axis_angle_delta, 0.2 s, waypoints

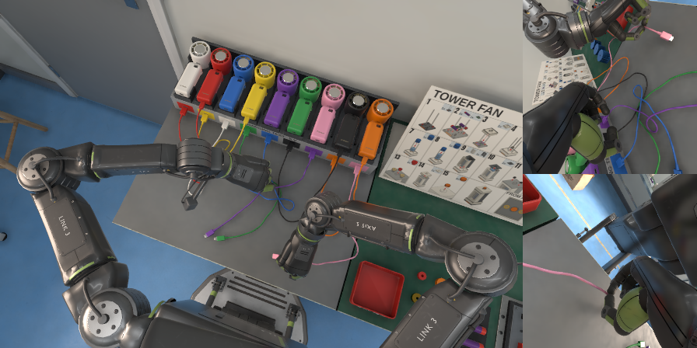R 265 -53 47, -3 24 -97, -99 -13 -1, 0, tips 18 39 106, 19 53 107, 7 44 64, -10 42 57, -22 41 52. L 423 98 132, 43 -4 -90, 9 100 0, 10, tips 17 -29 106, 17 -65 108, 6 -43 74, -10 -40 66, -21 -39 60. Base. Camera 176 1 951, 30 10 -95, 35 -94 1

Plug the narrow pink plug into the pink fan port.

right position: 0.6 0.3 0.7; rotation: 0.51 -0.05 -0.86 6.4; thumb: 0.0 0.4 -0.2; index: 0.0 -0.3 -0.1; middle: 0.0 0.0 0.0; ring: 0.0 0.0 0.0; little: 0.1 0.0 0.0
left position: 0.0 0.0 0.0; gripper: 1.0; thumb: 0.0 0.0 0.0; index: 0.0 0.0 0.0; middle: 0.0 0.0 0.0; ring: 0.0 0.0 0.0; little: 0.0 0.0 0.0
base: 0.0 0.0 0.0
